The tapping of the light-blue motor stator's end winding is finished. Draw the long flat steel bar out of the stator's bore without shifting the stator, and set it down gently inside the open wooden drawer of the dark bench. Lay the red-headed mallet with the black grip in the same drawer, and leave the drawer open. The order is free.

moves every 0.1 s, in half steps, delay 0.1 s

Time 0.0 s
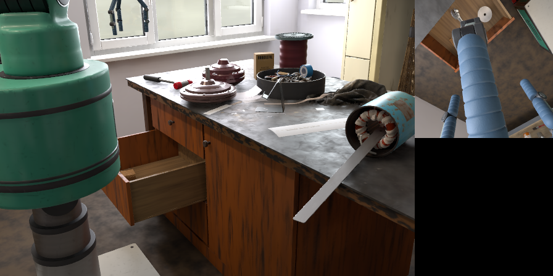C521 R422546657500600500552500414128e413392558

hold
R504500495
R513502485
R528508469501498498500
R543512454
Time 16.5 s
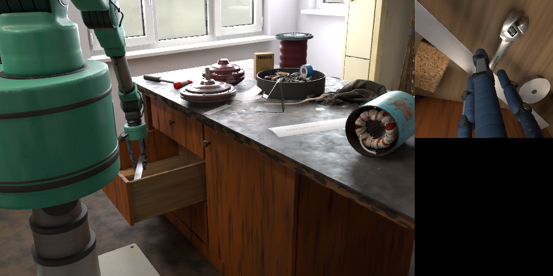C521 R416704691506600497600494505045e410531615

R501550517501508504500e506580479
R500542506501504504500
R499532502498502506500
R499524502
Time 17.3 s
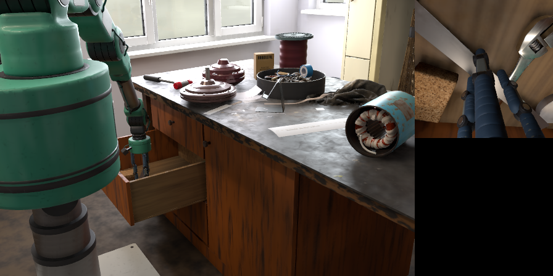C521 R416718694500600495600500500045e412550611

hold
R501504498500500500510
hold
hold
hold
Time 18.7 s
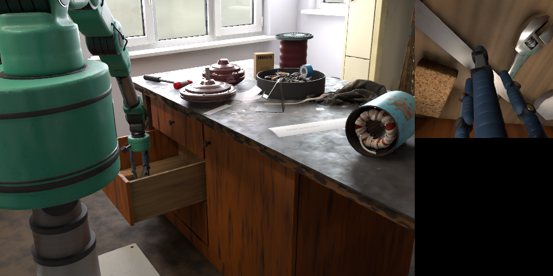C521 R415711694502600498600498501055e411540613

R486408492502490494500
R483396493501488496500
R484392491498486499500
R489388495498486501500
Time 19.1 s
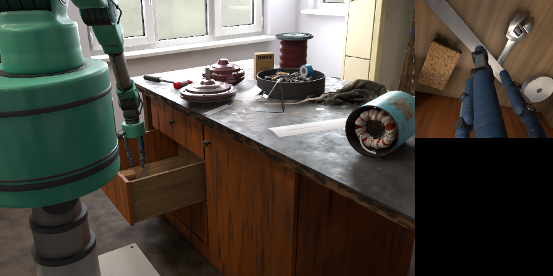C521 R412691692505600500599495509055e408514617

R494386498498486501500
R496386499498486501500
R500388500496486501500
R502386501496486501500
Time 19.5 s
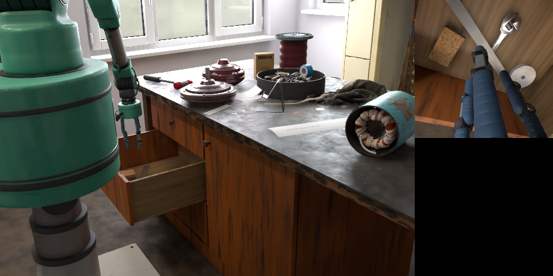C521 R411668691504600501598496519055e407490616

R503388503498486501500
R505386506498486501500
R507386506498486501500
R508388507498486501500
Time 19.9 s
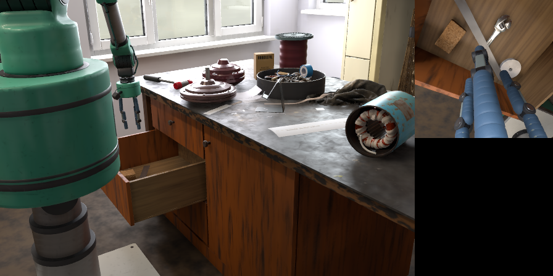C521 R412644692504600501596496529055e408470612

R509388505498486501500
R510386507498486501500
R512386510496486501500
R515388513496486501500
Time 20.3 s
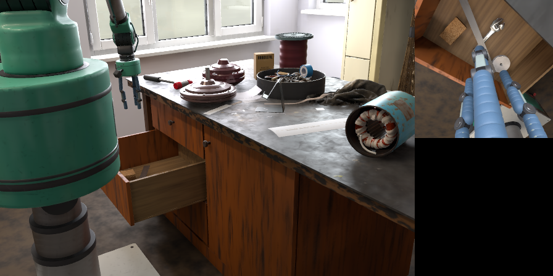C521 R414621693503600501592497538055e410453607

R521392515498484501500
R530398517498484501500
R540404527498482501500
R556422537498482501500
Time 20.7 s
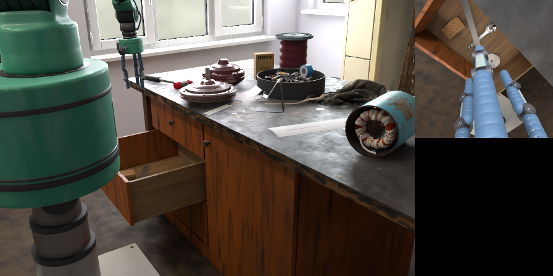C521 R420600697502600501587498549055e413440602

R570444544498480501500
R585468550499480502500
R590490554499480502500
R594506555500482500500
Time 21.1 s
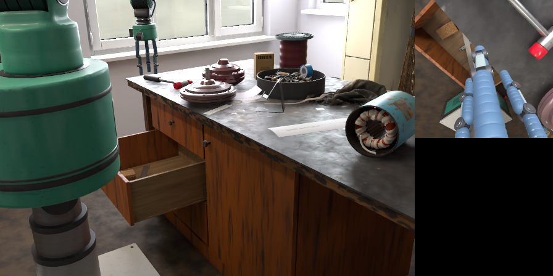C521 R436592707500600500579500561055e422443605

R592518557500482500500
R581522549500484500500
R573520543502488499500
R552514530502492499500
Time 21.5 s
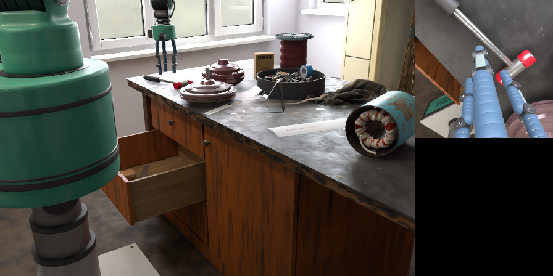C521 R454596718499600499572501570055e432457611

R532510518502494499500
R514502510
R503502503
hold
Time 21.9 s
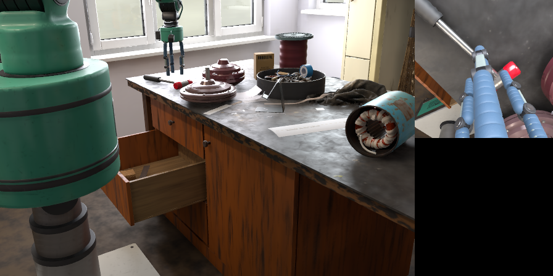C521 R458597721500600500570500572055e434461612

hold
R498506499
R498512499
R496522499
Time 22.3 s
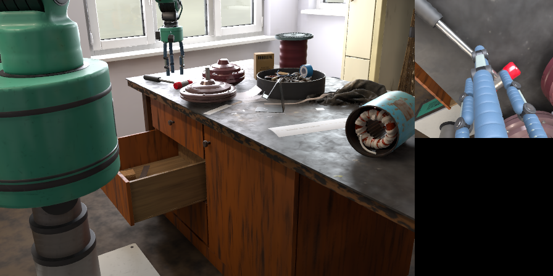C521 R458599720500600500570500572055e434461612

R496528501
R498534501
R500536500
R500532500
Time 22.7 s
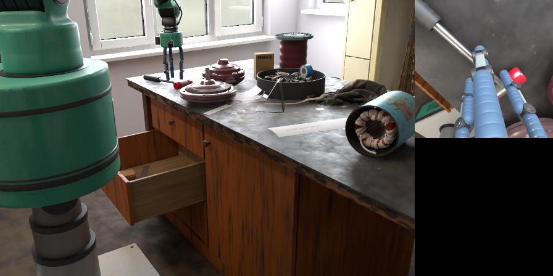C521 R457605721500600500570500572055e434466613

R498526499
R498520499
R501512498
R500502500
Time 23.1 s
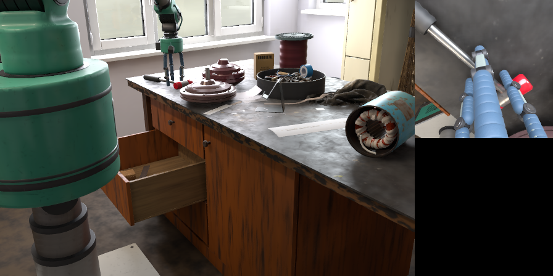C521 R457610721500600500570500572055e434469614

R500500500
R500500500500500500460
R500500500500500500460
R500498500500500500460
R500498500
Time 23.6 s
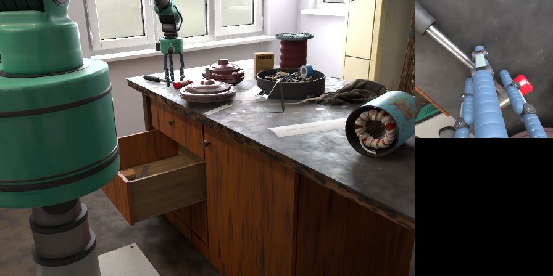C521 R457610721500600500570500572051e434469614

R500498500500500500471
hold
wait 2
R500492500
R500482500
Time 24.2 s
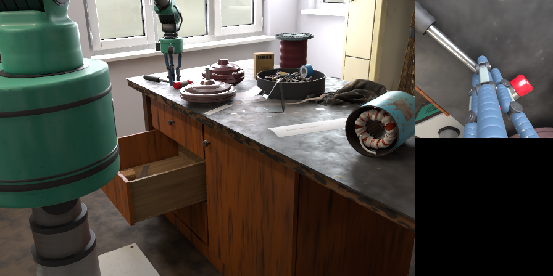C521 R457610721500600500570500572021e434469614

R500462500
R500448500
R500440500
R500444500
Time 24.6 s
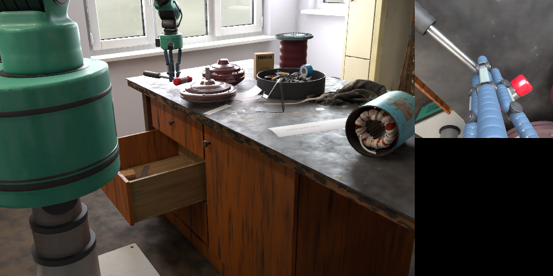C521 R457603720500600500570500572021e434463612

R500454500
R500472500
R500486500
hold
